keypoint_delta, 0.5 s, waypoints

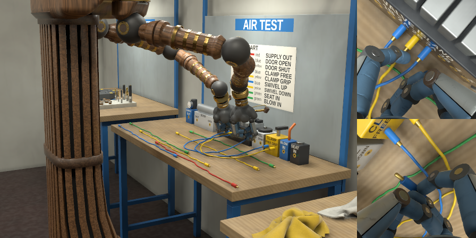R 327 553 2200, 18 98 10, -85 21 -48, 0, tips 0 35 115, 14 0 157, 1 -7 139, -9 0 156. L 267 569 2449, 23 87 44, 87 -39 31, 0, tips 0 -34 115, 27 0 176, 0 7 139, -28 0 177. Base. Camera 628, 0 20 98, 100 0 0

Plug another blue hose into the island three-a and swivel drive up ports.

R485480505500500500500500500t500498504i494500496m499494493r507500494 L471457490476506504480506496t500500505i514500502m500505492r486500501 B500500500
